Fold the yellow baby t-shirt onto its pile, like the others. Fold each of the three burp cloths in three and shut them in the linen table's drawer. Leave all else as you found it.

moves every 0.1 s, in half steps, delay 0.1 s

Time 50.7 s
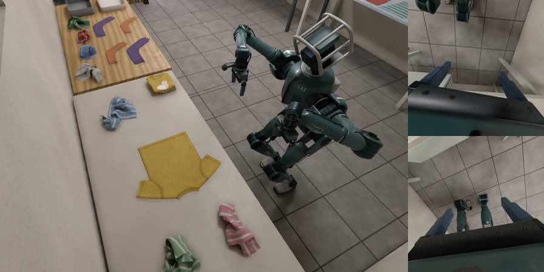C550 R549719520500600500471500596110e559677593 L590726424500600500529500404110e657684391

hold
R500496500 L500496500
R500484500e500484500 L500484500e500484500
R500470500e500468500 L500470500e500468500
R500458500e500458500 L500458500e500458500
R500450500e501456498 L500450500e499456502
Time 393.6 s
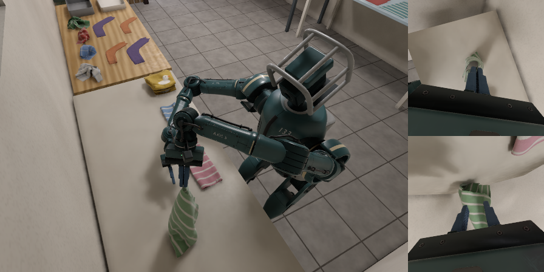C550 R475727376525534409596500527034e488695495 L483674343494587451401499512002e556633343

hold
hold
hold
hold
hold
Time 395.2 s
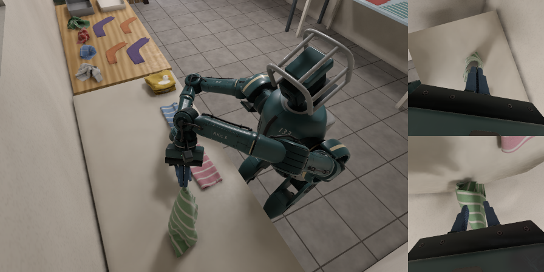C550 R481727377519531407598500520034e490695499 L483674343494587451401499512002e556633343

R520498492498508499500
R519498491498508499500
R516498487496508499500
R515500486496508499500
R513502485496508499500
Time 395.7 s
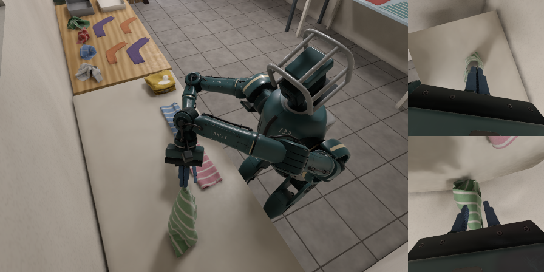C550 R486726374512528405599500512034e489694499 L483674343494587451401499512002e556633343

R510500485496508499500
R507502483498508499500
R504502481497506500500
R502504480497504500500
R499506480498504499500
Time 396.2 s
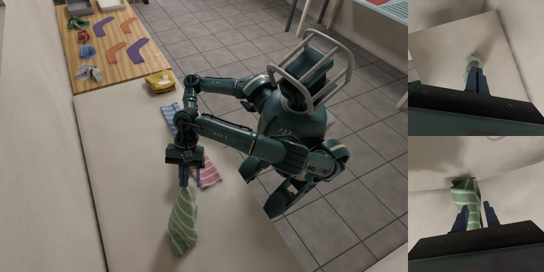C550 R489726370505525403600500505034e488693495 L483674343493587451401499512002e556633343

R498504482500504500500
R497504483500504500500
hold
hold
hold
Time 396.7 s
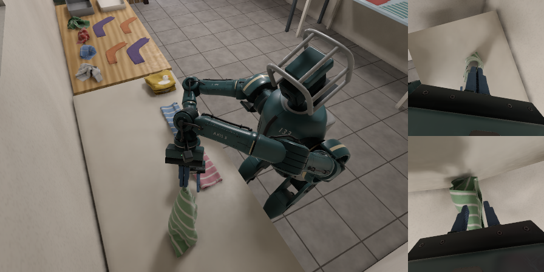C550 R489728365502524403600499502034e487694491 L483674343493587451401499512002e556633343

hold
R502502494
R501504488
R500504486
R499504484
R500506483
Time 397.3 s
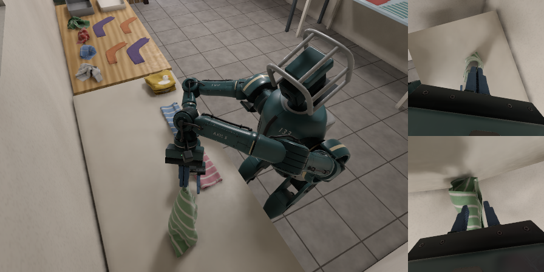C550 R489728363502525403600499502034e486694489 L483674343494587451401499512002e556633343

R502506480
R499504480
R501504481
R501506481
R500506483
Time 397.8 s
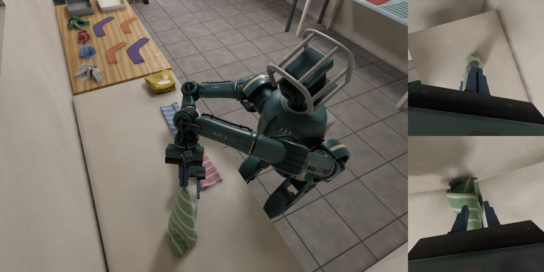C550 R489730358502525403600499502034e485695484 L483674343494587451401499512002e556633343

R500504486
R501502488499500502491
hold
R501500498500500500486
hold
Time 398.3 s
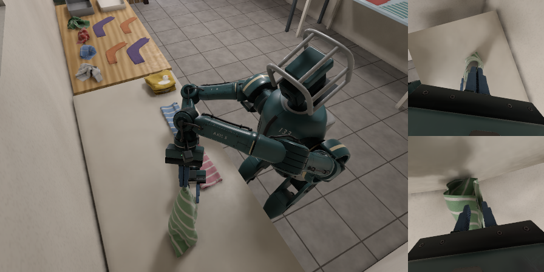C550 R489731355502524403600500502025e485696480 L483674343493587451401499512002e556633343

R503500500500500500492
R503500500
R504500501500500500491
hold
hold
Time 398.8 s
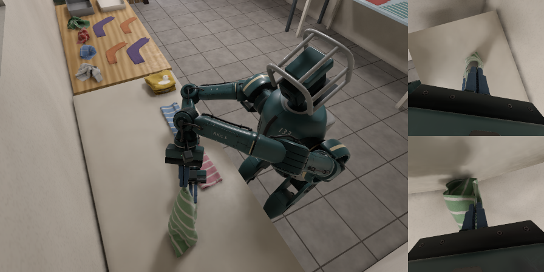C550 R490731355502524403600500502002e485696480 L483674343494587451401499512002e556633343

R500500500
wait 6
R499496502502500501500 L502498494503498500500
R496492502505500503500 L503494490504498501500
R494488501507500505500 L503494485506498502500e509494491
R496488502508498503500 L505494486508498503500
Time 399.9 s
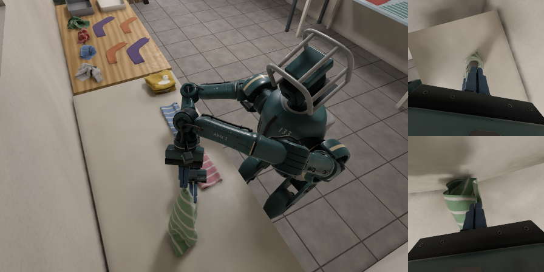C550 R489730355502526403600501502002e484693480 L483673342494588453401499511002e556633342

R496488502508498503500 L505494486508496503500
R496488502507498505500 L506492485508496503500
R495486504508498506500 L504492483508496503500
R493484503508500506500 L504494483508498503500
R493482503508500506500 L506494482509498504500
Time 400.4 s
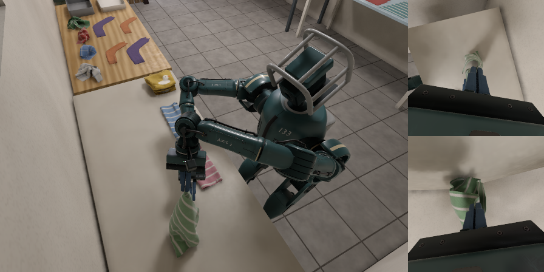C550 R488727356502532405600505504002e484681478 L484671338493591459400496508002e559632338

R493482503510498507500 L506494482509496504500
R493482503510498507500 L507492480509496504500
R492480501511498505500 L507494480510496503500
R492480501511498505500 L507494480512496504500
R492478501510498507500 L507494480511496505500
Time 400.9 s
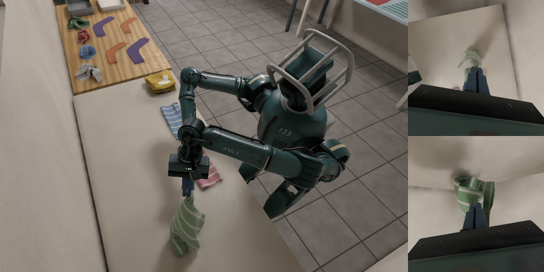C550 R486722357501541409599510505002e485667475 L486670333491594467400492505002e562633332

R492478504511498508500 L507494480511496505500
R490476503511500508500 L505492479511496505500
R492476501511500508500 L506494477512496504500
R492476501511498508500 L508496479512494504500e514500483
R492474501513498506500 L507496480514494505500e516500484
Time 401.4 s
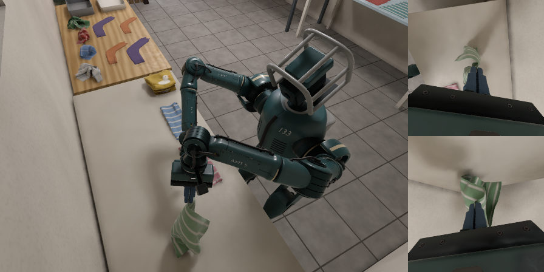C550 R484715357499550413598516508002e490652471 L487668327488597477401487500002e566634327

R492474501513498506500 L507494480513496506500
R490474500511498508500 L506494477513496506500
R491472499511498508500 L508494479514496505500
R493472500513498509500 L507496480512496504500
R493472500513498509500 L508496479512496504500
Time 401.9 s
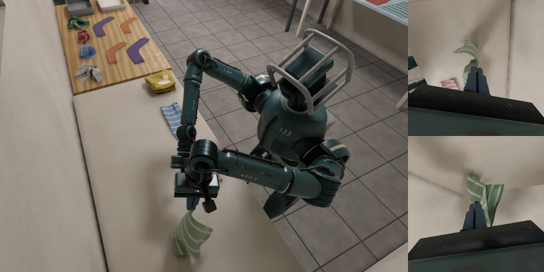C550 R481708358497559419597521512002e496640467 L489667321484598488402483494002e570635321

R491472499511498508500 L507496480514494505500
R491470499513498506500 L505496479514494505500
R491470499514498508500 L505496479513496506500
R491470499513498509500e535466478 L507496480513496506500
R491470499511498508500 L508498481514494505500
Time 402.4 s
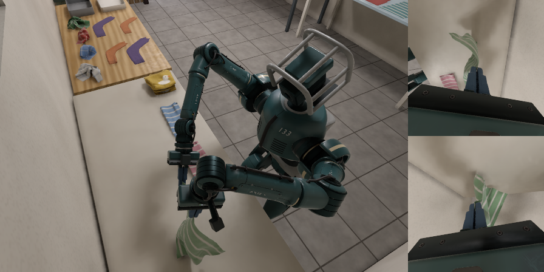C550 R479700357494568427595526516002e504631462 L491666316480598500403480487002e572638317

R491470499511498508500 L506498482514494505500
R492470497511498508500 L506498482514496505500
R492470497513498509500 L506498482514496505500
R492470497513500509500e514490488 L507498483512496504500
R493470495511500508500e506498492 L504498483511496505500
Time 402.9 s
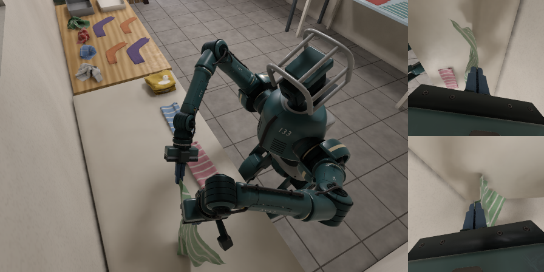C550 R477692357489575435592532521002e511625457 L493665311475596511405478480002e575641312

R492470497511498505500e504500491 L504500483511494505500
R492470497513498506500e504500491 L504500483514494505500
R493470495511498508500e501502491 L506500485514496505500
R495472494511498508500e500504490 L505500486512496504500
R493472495510498507500e498504489 L505500486511496505500
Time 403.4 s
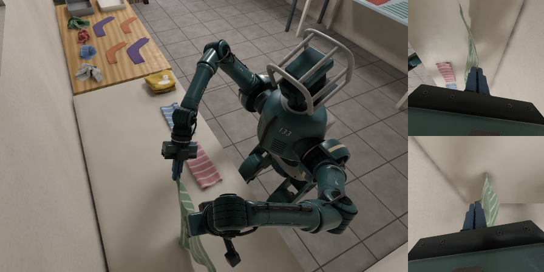C550 R475684356485581444590535526002e513625454 L494665306470593521407476473002e578644309

R493472495510498507500e496506488 L504500488511496505500
R493474495510498507500e495508487 L504500488512496504500
R495474494510498507500e496508485 L504500488510496503500
R495474494510498507500e500508483 L504502488509496504500
R496476495510500507500e502506480 L504500491509496504500
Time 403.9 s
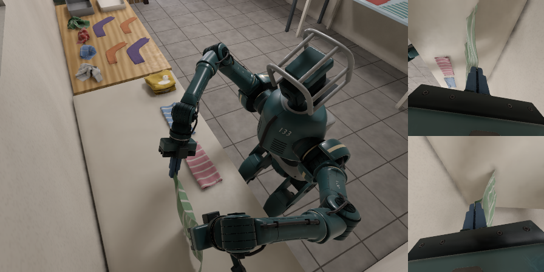C550 R473677355480585451587538531002e512626451 L495665303466589529408476468002e580646306

R495476494508500506500e506504477 L504500491509496504500
R495476494508498506500 L501500491509496504500
R496478495508498506500 L501502491509498504500
R496480495508500506500 L503502492508498503500
R496480495507500505500 L503500492508496503500
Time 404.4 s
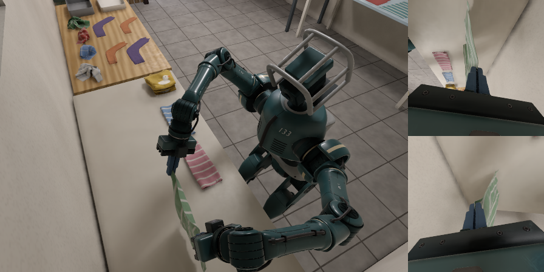C550 R472670353476588459585540536002e513628445 L496665300462585536410476463002e582649304

R496482495507498505500 L502500494508496503500
R498482496507498505500 L501500496506498502500
R498486496 L501500496506498502500
R500490497503500502500
L501502498
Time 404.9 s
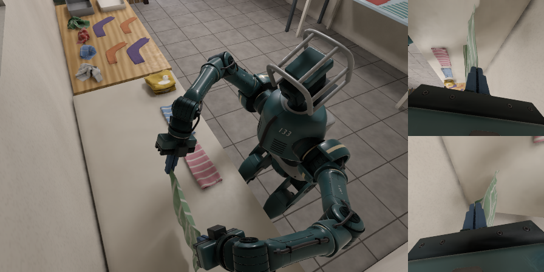C550 R471665352473589464583541538002e516628440 L496665299459582540412476459002e583650302

R500500500
hold
hold
hold
hold
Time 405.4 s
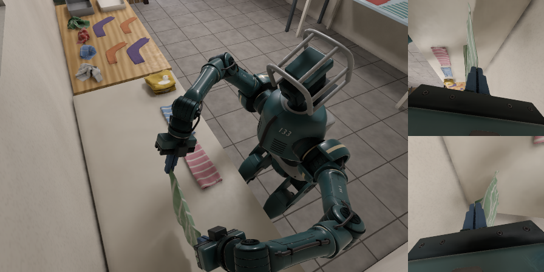C550 R471665352472589464583541539002e516629439 L496666299459581541412476459002e583651302

hold
hold
hold
hold
hold
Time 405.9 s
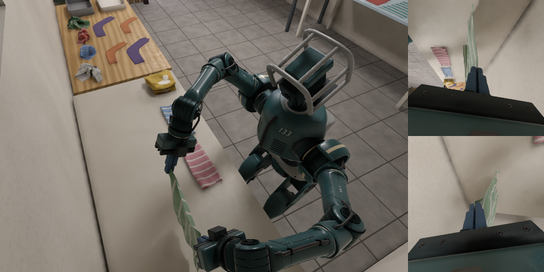C550 R471665352473589464583541539002e516629439 L496666299459582541412476459002e583651302

hold
hold
hold
hold
hold
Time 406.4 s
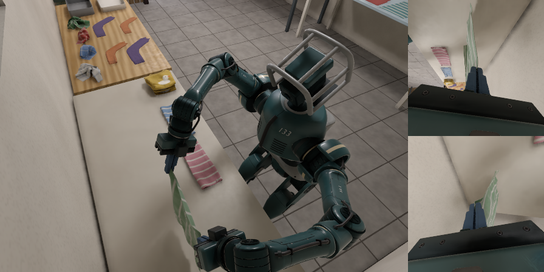C550 R471665352473589464583541539002e516629439 L496666299459582541412476459002e583651302

hold
hold
R500502500502502501500
R500504500505502503500 L500502500
R500504500507504505500e501504491 L500504500502500501500
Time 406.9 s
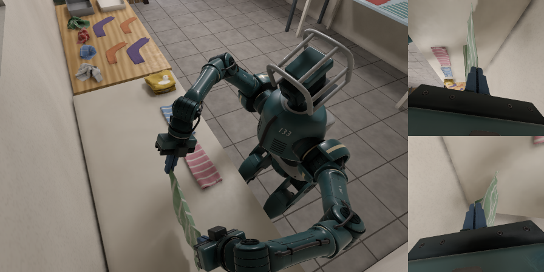C550 R471665352472589465583541539002e516629439 L496666299459582541412476459002e583651302

R500504500508504506500 L500506500
R500506500510506507500 L502506501500500503500
R502506501510506507500e505506486 L503504500500500503500
R502504501509506509500 L503504500502502504500
R500506500509506509500 L500506500e507498497
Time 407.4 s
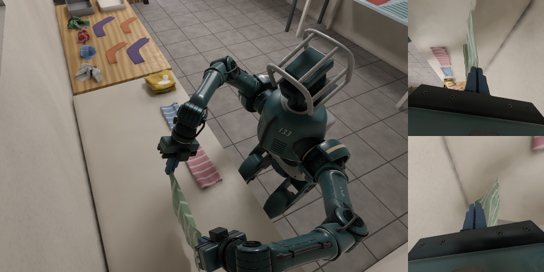C550 R472666352465590474582543538002e517630435 L497667299457580542412475459002e585652301

R500506500511506508500e506508482 L500506500
R502506501511506508500 L500504500500500503500
R502506501510506507500 L500506500
R500504500509506509500e504510483 L501506498502500501500
R500506500510504507500 L503506500503500502500
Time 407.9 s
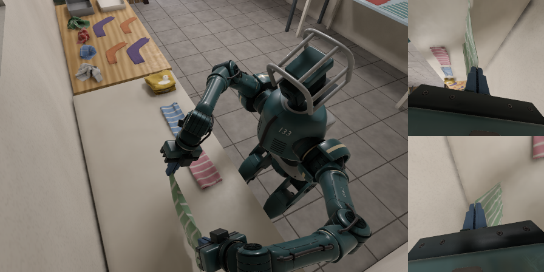C550 R472668352457589485581545537002e519631431 L497669299456579543413474459002e586652300

R500508500508504506500 L500506500
R499504502505504506500e501508488 L500504500500500503500
R502502501507504505500
hold
L500500500
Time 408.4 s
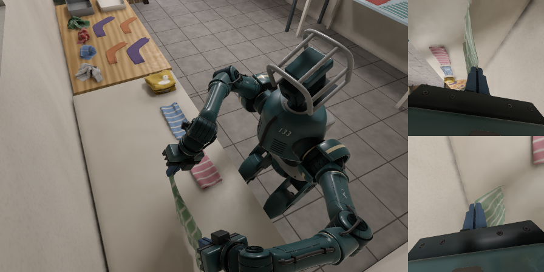C550 R472669352453588493580546537002e520634427 L497670299455578544413473459002e588654299

hold
hold
hold
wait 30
R500502500 L500502500
R500510500 L500508500
